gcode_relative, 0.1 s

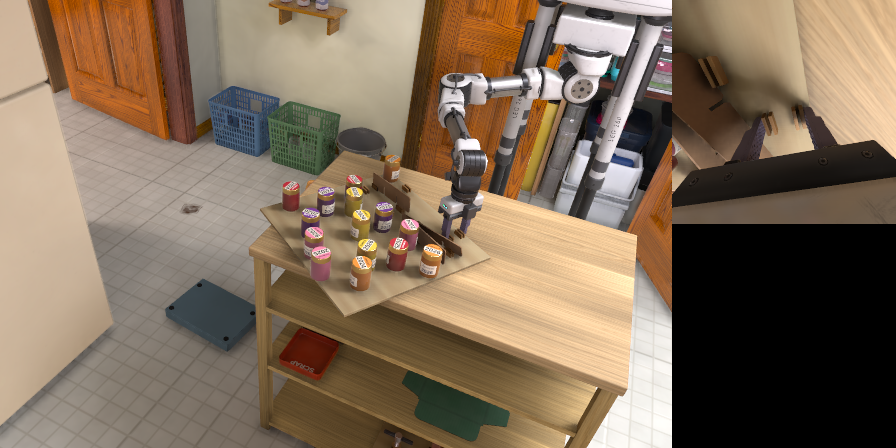R 732 -179 865, 0 0 -100, -82 57 0, 54. Base. Camera 1973 -7 1783, -73 -31 -60, -43 90 6

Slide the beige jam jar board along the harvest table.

G91 G1 X-2.4 Y8.0 Z0.0 A0.0 B0.0 C0.6 S43.9
